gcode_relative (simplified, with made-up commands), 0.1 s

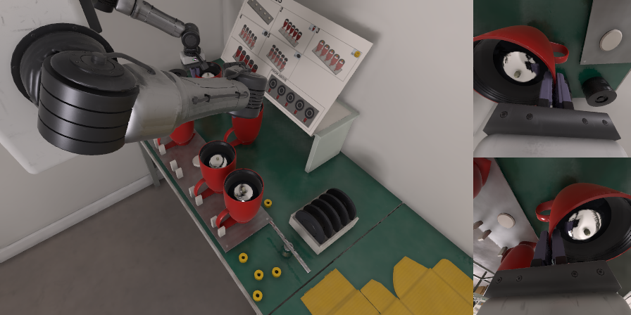R 506 106 942, -1 0 -100, 99 -11 -1, 6. L 509 404 941, -1 0 -100, -97 24 1, 6. Base. Camera 22 -568 1691, 37 51 -78, 81 -59 0

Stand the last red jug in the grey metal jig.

T1 G91 G1 X-18.4 Y1.1 Z7.4 A0.4 B0.1 C0.7 S0.1
T2 G91 G1 X-18.5 Y-0.4 Z6.6 A0.1 B0.2 C1.0 S0.1
